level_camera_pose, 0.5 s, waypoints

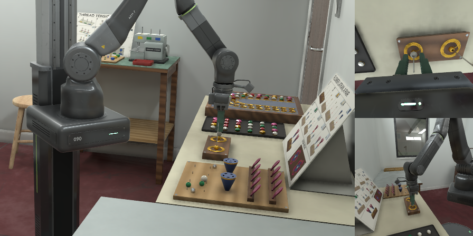R 171 481 1637, 0 100 -1, -15 -1 -99, 26. Base. Camera 538, 2 27 96, 100 -6 0
R543620659500600499485499401026 B500500500

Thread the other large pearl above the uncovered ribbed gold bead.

R540601645500600500470500405026
